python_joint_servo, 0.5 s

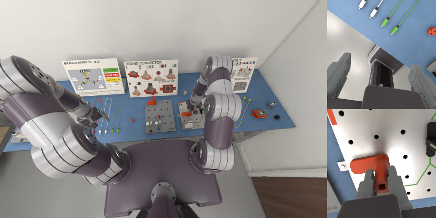R joints 11 51 22 97 0 10 -10, 424 -258 67, 0 0 -100, -1 -100 0, 23. L joints 32 8 34 116 0 22 -6, 306 344 226, 0 0 -100, 45 -89 0, 94. Torso joints 875. Base. Camera 7 -5 871, 49 -5 -87, -9 -100 0
right.servo_j([0.188, 0.890, 0.376, 1.694, -0.001, 0.178, -0.179])
right.gripper.move(0.023)
left.servo_j([0.566, 0.141, 0.595, 2.017, 0.001, 0.387, -0.103])
left.gripper.move(0.094)
torso.move(0.875)
base.move(0.000, 0.000, 0.000)

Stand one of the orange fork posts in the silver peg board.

right.servo_j([0.187, 0.892, 0.377, 1.693, -0.002, 0.174, -0.176])
right.gripper.move(0.038)
left.servo_j([0.566, 0.141, 0.595, 2.016, 0.000, 0.388, -0.102])
